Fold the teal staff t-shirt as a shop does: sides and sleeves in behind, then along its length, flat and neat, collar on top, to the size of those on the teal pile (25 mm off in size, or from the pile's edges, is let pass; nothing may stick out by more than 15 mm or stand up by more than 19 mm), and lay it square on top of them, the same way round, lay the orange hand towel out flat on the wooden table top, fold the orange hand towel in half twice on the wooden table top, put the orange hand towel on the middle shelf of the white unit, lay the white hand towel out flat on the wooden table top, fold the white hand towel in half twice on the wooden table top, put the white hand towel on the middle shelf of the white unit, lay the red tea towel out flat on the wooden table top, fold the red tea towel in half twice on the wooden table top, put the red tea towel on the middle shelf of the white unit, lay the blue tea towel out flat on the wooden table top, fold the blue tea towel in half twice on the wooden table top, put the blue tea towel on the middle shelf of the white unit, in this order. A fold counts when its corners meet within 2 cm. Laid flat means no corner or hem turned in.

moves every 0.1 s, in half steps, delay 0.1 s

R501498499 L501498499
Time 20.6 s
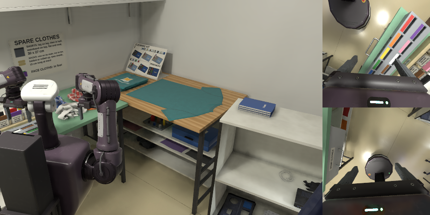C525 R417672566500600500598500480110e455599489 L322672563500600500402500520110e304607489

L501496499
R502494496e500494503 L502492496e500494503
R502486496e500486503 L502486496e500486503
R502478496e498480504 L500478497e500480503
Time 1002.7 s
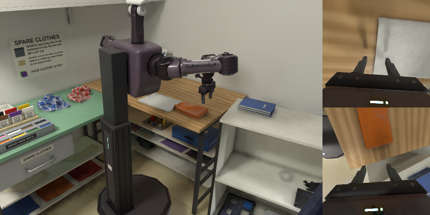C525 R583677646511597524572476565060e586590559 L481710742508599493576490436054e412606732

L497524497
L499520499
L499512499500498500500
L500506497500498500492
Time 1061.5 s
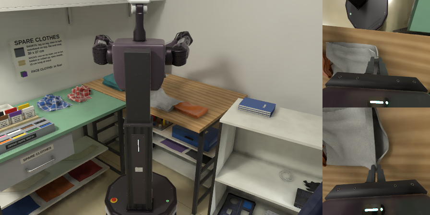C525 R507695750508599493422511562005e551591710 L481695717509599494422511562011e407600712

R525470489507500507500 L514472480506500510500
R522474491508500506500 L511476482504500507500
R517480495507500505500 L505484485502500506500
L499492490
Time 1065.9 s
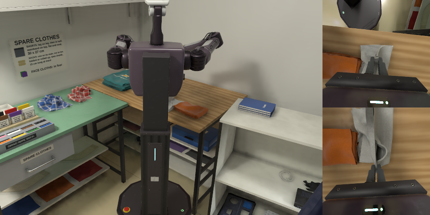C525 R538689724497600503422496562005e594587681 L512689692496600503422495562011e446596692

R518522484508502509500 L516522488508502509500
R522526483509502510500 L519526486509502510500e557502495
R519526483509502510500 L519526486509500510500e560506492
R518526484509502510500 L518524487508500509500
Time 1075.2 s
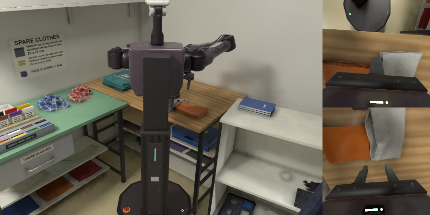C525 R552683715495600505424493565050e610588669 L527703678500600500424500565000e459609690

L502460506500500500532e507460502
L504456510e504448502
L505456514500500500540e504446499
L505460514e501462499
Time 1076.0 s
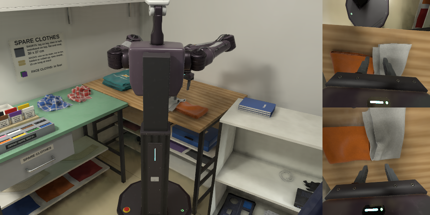C525 R552684715495600505424493565050e610588669 L529690682500600500424500565040e460595690

hold
R500498494500506500500 L492500499501506499500
R501498492501512501500 L484498503501512499500
R501496489501520501500 L474496510501520501500
R502496487500526503497 L468496512501526501497
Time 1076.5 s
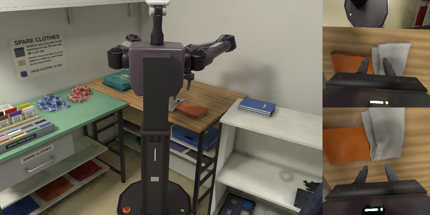C525 R553683714494600505428492569050e611589668 L527690683500600501428500570040e458594691

R505496488500528503500 L465498512503528500500
R505498485500526503500 L465498512503528500500
R505496485500528503500 L467496511501528501500
R505496485500528503500 L467496511501526501500
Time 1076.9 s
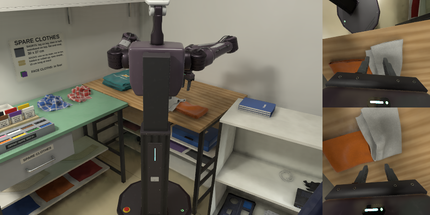C525 R554683711493600507447491584047e614590664 L519689686500600502447498585037e451591691

R505496485501528501500 L465498512503526500500
R504498486501526501500 L465498512503528500500
R504498486500526503500 L465496512503528503500
R504496486500528503496 L465496512503528503500e478480496
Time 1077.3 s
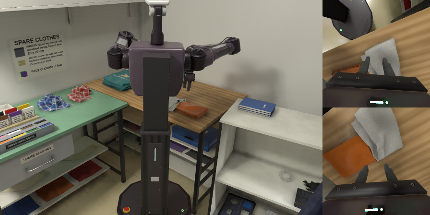C525 R556683709493599508464490593047e617591661 L512689689500600504464496593037e445589691

R504496486500528503500e506498492 L468496512503528500497e473480494
R504496486500528503500 L468496512503528500500
R502496485500526503500 L465496512501526501500
R504496486499526501500 L467498511501526501500
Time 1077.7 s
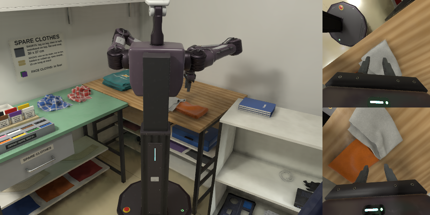C525 R557682706493599510485489598043e619592658 L505688692500600506485494599034e439585690

R503496489500522500500 L473498508501522501500
R503498492501516501500 L480498507503516500500
R500498494 L489498502
L496498498500502500500
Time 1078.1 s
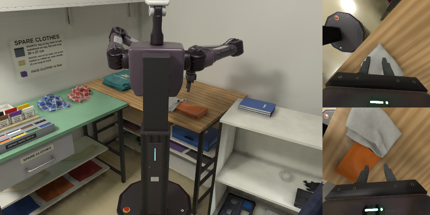C525 R558682704493599511499489599043e621592656 L500688695500600507499493600034e435583689

hold
hold
B500500499
B500502494
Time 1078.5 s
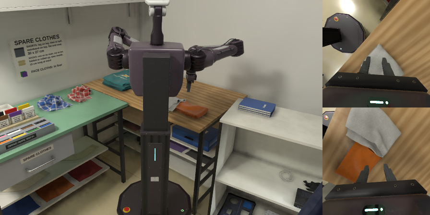C525 R558682704493599511499489599043e621592657 L500688695500600507500493600034e435583689

B499506483
B499511470
B499515459
B499519450
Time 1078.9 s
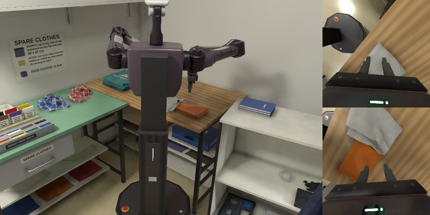C525 R561682700494599511506489599043e621592646 L503688694500600507506493600034e439583694

B499522441
B499525433
B499526428
B500527426
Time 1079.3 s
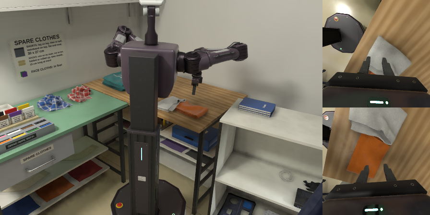C525 R569682687496599512524489596043e617592621 L511688692502600507525493597034e448583704

B500528425
B499528425
B499526428
B499524433
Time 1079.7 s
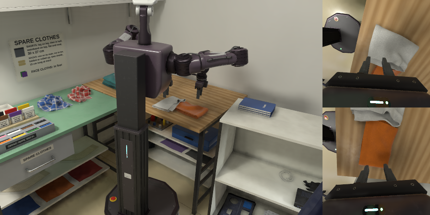C525 R575682669499599513546489588043e607592595 L520688688503600506546493588034e461583714

B499522440
B499519449
B500515459
B500511470
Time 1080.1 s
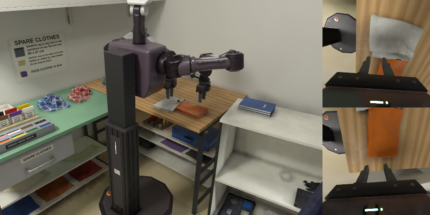C525 R577682655501599513560489579043e596592578 L525688683504600506561493579034e472583719

B499507481
hold
R497498497
hold
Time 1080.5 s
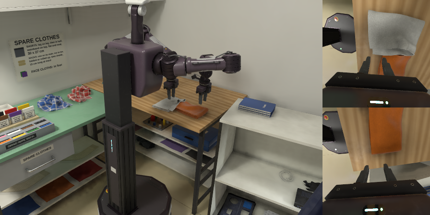C525 R577682651502599513564489576043e593592574 L527688681504600505565493576034e474583719

hold
hold
hold
hold
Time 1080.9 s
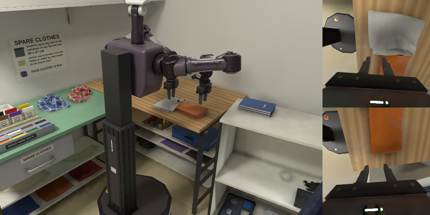C525 R577682651502599513564489576043e594592574 L527688681504600505565493576034e474583719

hold
L497502500
L497514497501500499500
L498530494
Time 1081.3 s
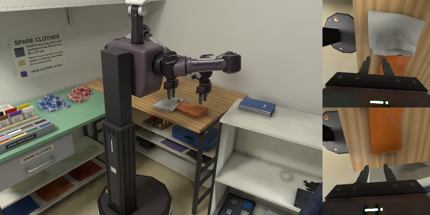C525 R577682651502599513564489576043e594592574 L527690681505600506565492576034e475584719

L501546492503500497500
L501556492504500496500
L499556490504498496500
L499548493503498495500
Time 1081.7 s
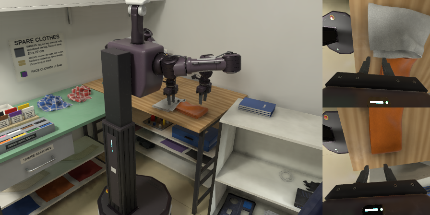C525 R577682651502599513564489576043e593592574 L527701679507599508564489576034e479592718

L499540496503500495500e513524494
L497532497503500497500e515514490
L496528498e510516494
L497524500
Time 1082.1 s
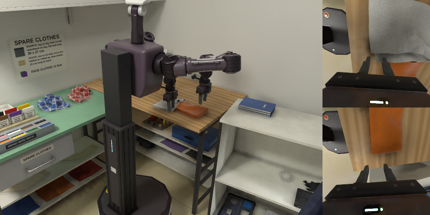C525 R577682651502599513564489576043e593592574 L527709679508599510563487576034e482596716

L497520500
L497518500
L499510499
L499504499501500499494
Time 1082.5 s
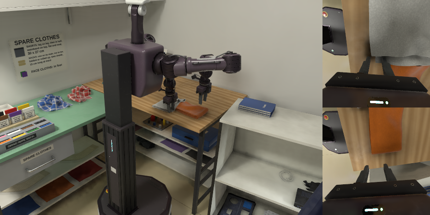C525 R577682651502599513564489576043e594592574 L528713679509599510563487576034e483599716

L499500501503500497500
L500498506503500497488
L502498506504500496500
L502500506506500495490
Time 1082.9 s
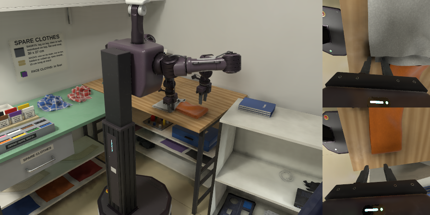C525 R577682651502599513564489576043e594592574 L528713680510599513563483576022e483599716

L501500504506500495494
L500498503507500493493
L500498503507500493500
L503498503507500493494
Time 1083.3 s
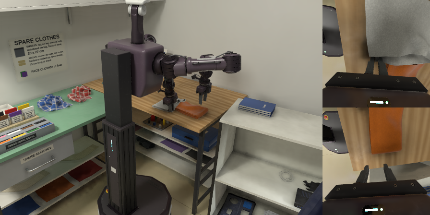C525 R577682651502599513564489576043e594592574 L529713681515597519562476575005e484599715

L501498504504500496494
L500498503
hold
L499500501
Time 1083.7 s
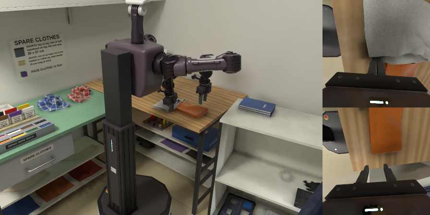C525 R577682651502599513564489576043e594592574 L530713681516597520562474574003e484599714

hold
hold
hold
L497494500497500500500
L497486500494500500500
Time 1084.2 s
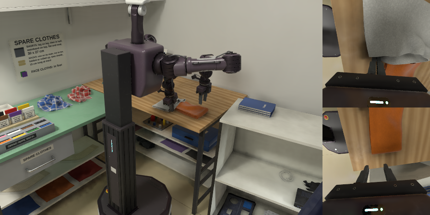C525 R577682651502599513564489576043e594592574 L529713681516597519562475574003e484599715

L497480503492502499500
L496478504489502499500
L493476504486502499500
L493476504489502499500e468478521
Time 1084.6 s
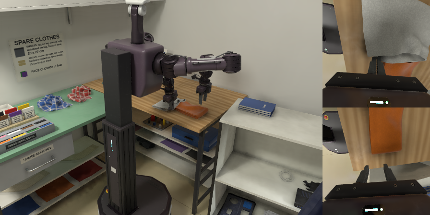C525 R577682651502599513564489576043e594592574 L529708682517598511563481575003e478596719

L493476507489502499500
L493478507487500501500
L491476508484500500500
L489476512482500500500
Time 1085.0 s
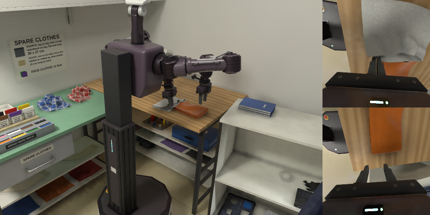C525 R577682651502599513564489576043e593593574 L527702684517599499563490577003e470592724

L488476516482498500500
L485478519482498500500
L483480520482500500500
L482480522482500500500
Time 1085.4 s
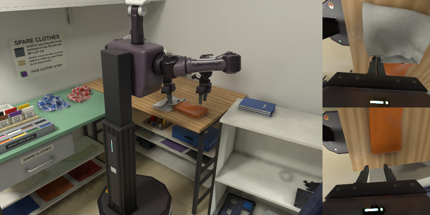C525 R577682651502599513564489576043e593593574 L525698688516598487563499578003e459591729

L483482523482498500500
L483484523482498500500e457496512
L483486523482498500500e463498509
L486488523480498499500e464504508
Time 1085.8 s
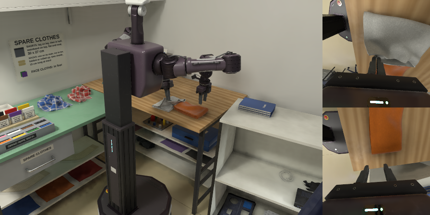C525 R577682651502599513564489576043e593592574 L521694693517595472561512578003e449590731

L486490523480498499500
L484490525483498499500
L484490525482498497500
L484492525482498497500
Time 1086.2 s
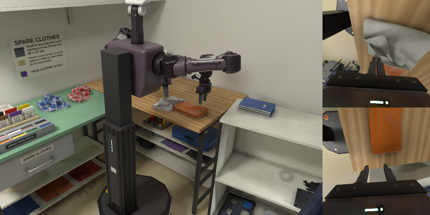C525 R577682651502599513564489576043e593592574 L519693699519589459561522576003e440592733

L486496520486498499500
L491498514490498501500
L495498507
hold
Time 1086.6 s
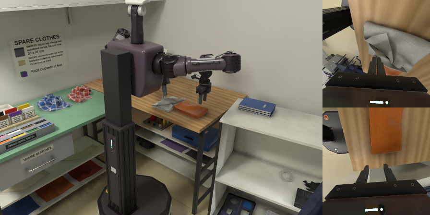C525 R577682652502599513564489576043e593592574 L517692702519587454560527575003e437593733

L497498500500500500500
hold
hold
hold
hold
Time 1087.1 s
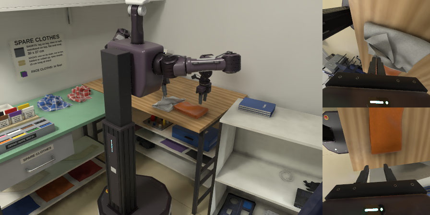C525 R577682652502599513564489576043e593592574 L517692702519587454560527575003e437593733

R481500506
R462500515501500501500
R445502525501500504500
R432504531501500504500
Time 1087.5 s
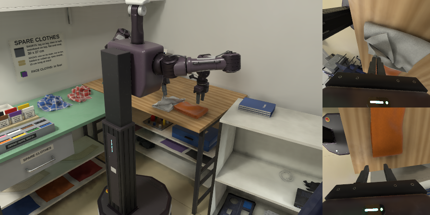C525 R570682655500599513564490576043e594592579 L517692702519587454560527575003e437593733

R426506534501498504500
R427508532501498504500e497496569
R433510530500500506500
R437510529500500506500
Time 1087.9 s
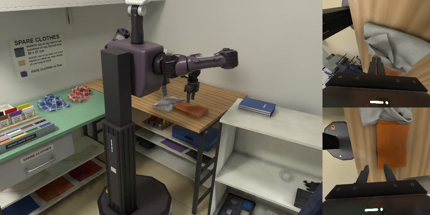C525 R553684663496599513564492576043e594592594 L517692702519587454560527575003e437593733

R442510528501500504500
R443512526501500504500
R446514524501500504500
R450516525
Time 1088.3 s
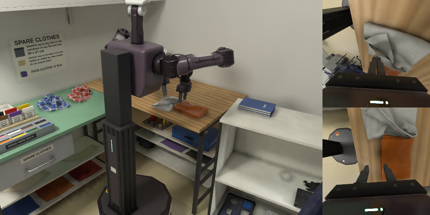C525 R542687668493599514564494576043e592595606 L517692702519587454560527575003e437593733

R452518524500498503500
R453520523e481510551
R456524520
R458526522501500501500
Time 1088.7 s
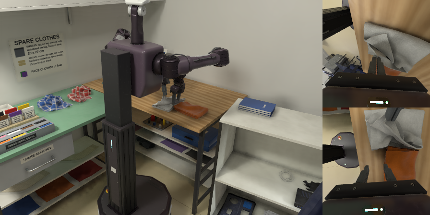C525 R532692674492599513564495577043e588597618 L517692702519587454560527575003e437593733

R462526520500500503500
R465526518
R474524513
R483518507
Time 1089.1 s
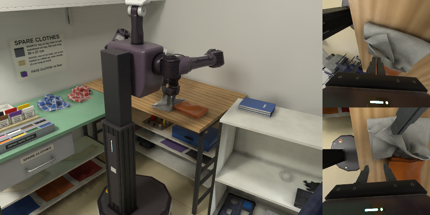C525 R524699679491599513564496577043e583602626 L517692702519587454560527575003e437593733

R491508502
hold
hold
R499498499499500501500
hold
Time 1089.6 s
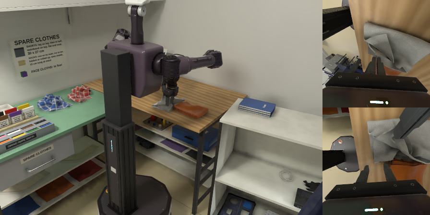C525 R523699679491599513564496577043e583603627 L517692702519587454560527575003e437593733

R497504500
R491512505
R485520510499500499497
R479528513497500497500
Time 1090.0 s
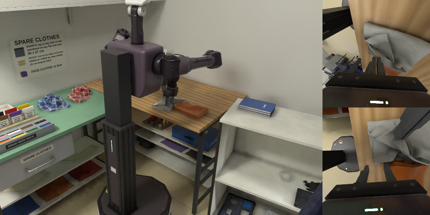C525 R522702681491599512564497577043e581605630 L517692702519587454560527575003e437593733

R479530513495500497500
R485528510495502497500e476510530
R491524505
R497520500499500499500
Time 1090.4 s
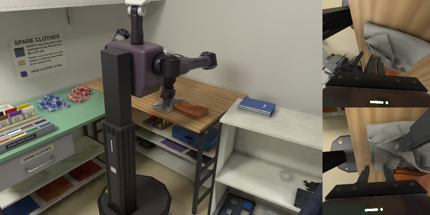C525 R518708683493599508564499577040e575608636 L517692702519587454560527575003e437593733

R500518497
R500516497
R500514497
R499508499
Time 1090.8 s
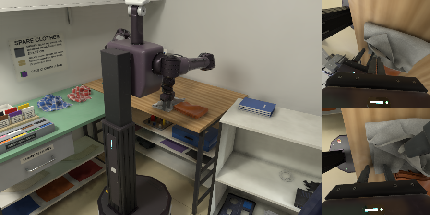C525 R518712683493599507564499577040e575610637 L517692702519587454560527575003e437593733

R500504500500500500493
R504500502
R505500503503500500487
R505500503
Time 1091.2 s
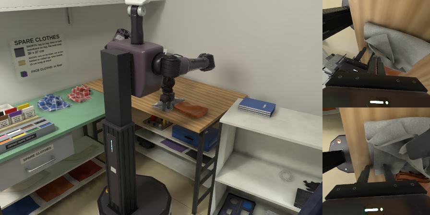C525 R519713684493599508564498577028e575610637 L517692702519587454560527575003e437593733

R504500502500500500494
R504500502
R504500502501500499494
R504500502
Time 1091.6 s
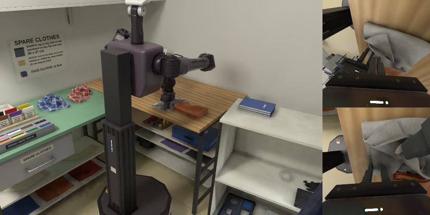C525 R520713685494599509564497577016e575610637 L517692702519587454560527575003e437593733

R504500502501500499496
R504500502
R503502500501500499494
R504500502501500499494
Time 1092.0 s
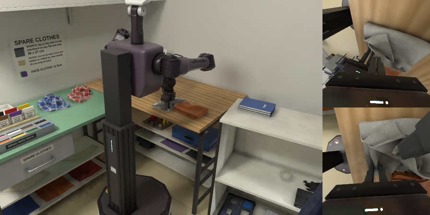C525 R520713686494599509564496577007e574610637 L517692702519587454560527575003e437593733

R503500500
hold
hold
R500500497500500500490
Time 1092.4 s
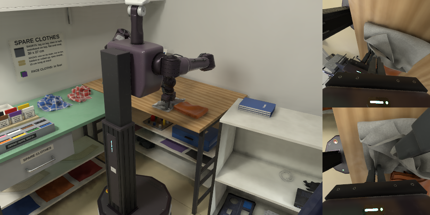C525 R521713686495599510564496577006e574610637 L517692702519587454560527575003e437593733

hold
hold
R500496497
R500492497
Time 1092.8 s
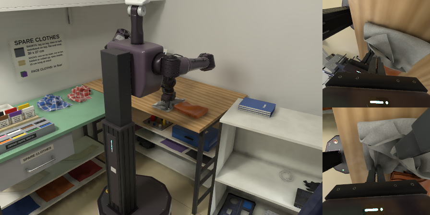C525 R521712686495599510564496577004e575610637 L517692702519587454560527575003e437593733

R502486496
R502484493
R503488492
R506494489
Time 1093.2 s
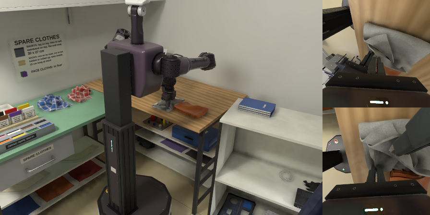C525 R521710686495599510564496577004e576609636 L517692702519587454560527575003e437593733

R511498488
R514498485
R511498485
R508500488
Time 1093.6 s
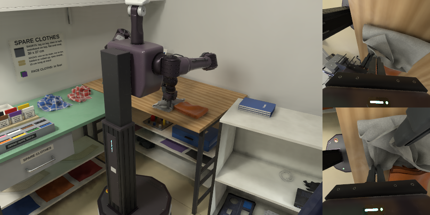C525 R524710683495599510564496577004e578608633 L517692702519587454560527575003e437593733

R503502492
R499504496
R499504496
R500502497
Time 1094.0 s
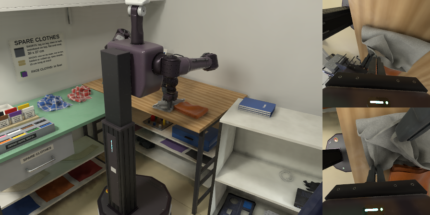C525 R524711682495599510564496577004e578609633 L517692702519587454560527575003e437593733

hold
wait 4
R502498496
hold
hold
